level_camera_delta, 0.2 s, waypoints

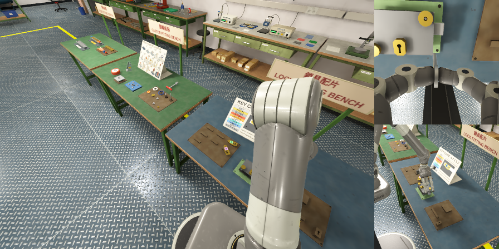R 451 749 261, 2 100 -4, 71 -4 -70, 0, tips 0 -13 157, 30 102 174, 0 9 160, -30 95 176. Base. Camera 903, 0 77 64, 100 0 0

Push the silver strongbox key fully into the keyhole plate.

R454514552499500501500t500512491i500506496m500478486r500501499 B500500500
